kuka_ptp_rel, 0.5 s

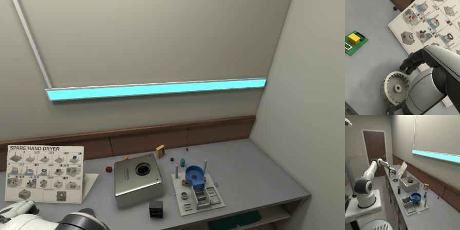R joints -65 59 54 -56 58 59, 495 702 33, 2 0 -100, 98 22 2, 104, tips 22 4 177, 34 129 178, 9 129 178, -14 57 94, -31 55 85. Torso joints 541. Base. Camera 30 138 776, 86 -21 -47, -24 -97 0

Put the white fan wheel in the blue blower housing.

PTP_REL {A1 -0.01, A2 0.25, A3 -0.19, A4 -0.02, A5 -0.05, A6 0.08}
GRIP(102.1)
SET_thumb({thumb_x -0.1, thumb_y 1.5, thumb_z 0.0})
SET_index({index_x 0.0, index_y -2.4, index_z 0.0})
SET_middle({middle_x 0.0, middle_y -2.6, middle_z 0.0})
